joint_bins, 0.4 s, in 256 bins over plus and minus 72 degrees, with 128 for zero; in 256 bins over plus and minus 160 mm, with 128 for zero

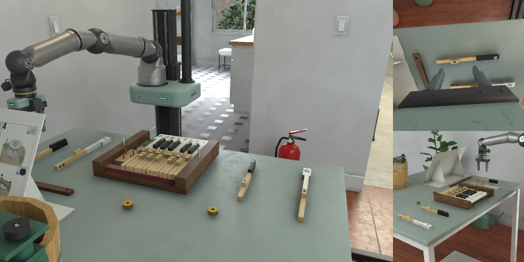R joints 8 72 16 31 -16 78 -91, 771 -45 101, 0 0 -100, -100 -2 0, 68. Torso joints 492. Base. Camera 1493 819 464, -87 -34 -34, -37 93 0

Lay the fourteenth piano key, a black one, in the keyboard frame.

128 128 128 128 128 128 128 158 128 128 111 128
